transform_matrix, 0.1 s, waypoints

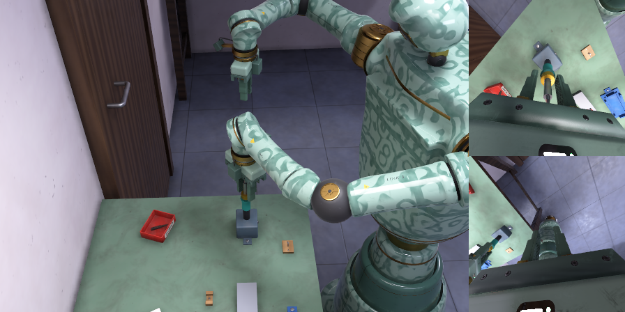R 365 -385 1079, 0 -1 -100, -58 -81 1, 26. L 448 -128 950, 0 0 -100, -36 93 0, 34. Base. Camera 714 791 1932, -19 -72 -67, -96 28 -4
right matrix: 0.811 -0.584 0.003 0.365 -0.584 -0.811 -0.010 -0.385 0.008 0.006 -1.000 1.079; gripper: 0.026
left matrix: -0.934 -0.358 0.004 0.448 -0.358 0.934 -0.003 -0.128 -0.002 -0.004 -1.000 0.950; gripper: 0.034
base: 0.000 0.000 0.000

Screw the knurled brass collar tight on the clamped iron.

right matrix: 0.809 -0.588 0.001 0.365 -0.588 -0.809 -0.008 -0.385 0.005 0.006 -1.000 1.079
left matrix: -0.797 -0.604 0.004 0.448 -0.604 0.797 -0.002 -0.127 -0.002 -0.004 -1.000 0.949
base: 0.000 0.000 -0.001
